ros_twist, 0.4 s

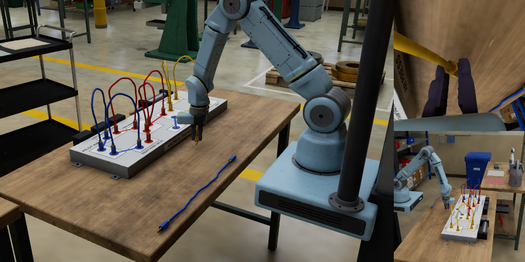R 497 -17 39, -3 6 -100, -89 -46 0, 13. Base. Camera -180 1164 685, 46 -79 -42, -86 -50 1

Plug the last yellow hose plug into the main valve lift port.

twist: {linear: {x: 0.052, y: -0.055, z: 0.110}, angular: {x: -0.45, y: -0.29, z: 0.42}}
gripper: {position: 0.000}
cmd_vel: {linear: {x: 0.000, y: 0.000}, angular: {z: 0.000}}
